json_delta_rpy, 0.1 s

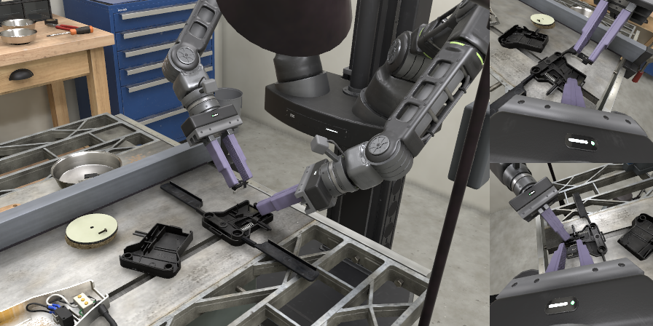R 601 134 77, 4 70 -72, 100 -6 -1, 27. L 588 195 30, 38 -73 -57, -89 -46 0, 0. Camera 1211 740 567, -63 -61 -47, -70 71 2

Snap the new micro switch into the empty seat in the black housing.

{"right": {"position": {"x": -0.3, "y": 3.0, "z": -6.7}, "rotation": {"roll": 0.1, "pitch": 0.1, "yaw": 0.8}, "grip": 0.00}, "left": {"position": {"x": -0.2, "y": -0.2, "z": -2.6}}}
